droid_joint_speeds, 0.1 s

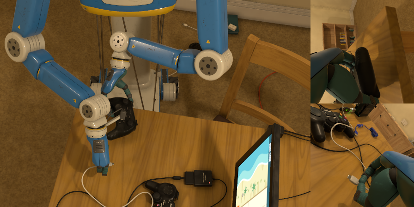R joints 19 24 -45 97 0 -67 49, 531 -80 54, 3 -4 -100, 100 9 3, 0, tips 17 39 106, 19 51 108, 6 46 62. L joints 41 16 -108 111 -18 -97 53, 308 -29 60, 50 41 -76, -61 79 2, 64, tips 15 -8 125, 21 -82 125, 4 -91 126. Torso joints 711. Camera 1138 50 1492, -51 2 -86, 1 100 2

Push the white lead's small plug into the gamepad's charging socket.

[0.18, 0.26, -0.10, 0.17, 0.42, 0.21, -0.52, 1.00, 0.000, 0.000, 0.000, 0.000, 0.000, 0.000, 0.000, 0.000, 0.000, 0.38, 0.14, -0.27, 0.22, 0.03, 0.32, -0.18, 0.49, 0.000, 0.000, 0.000, 0.000, 0.000, 0.000, 0.000, 0.000, 0.000, -0.001]
